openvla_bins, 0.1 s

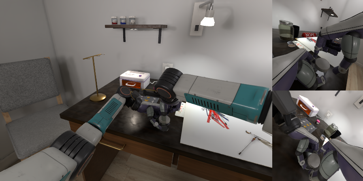R 123 113 587, 1 91 41, 34 -39 86, 32, tips 16 11 122, 14 85 123, 7 33 79, -8 30 71, -17 31 63. L 120 148 611, 47 82 -34, -81 25 -53, 16, tips 17 -20 122, 16 -69 123, 7 -33 70, -8 -29 64, -17 -31 57. Camera 410, 0 -91 -42

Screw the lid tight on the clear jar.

128 127 128 129 95 112 85 128 128 128 128 128 128 129 127 127 128 128 129 128 128 129 128 128 128 128 128 128 2 128 128 128 128 128 128 128 128 128 128 128 128 128 128 128
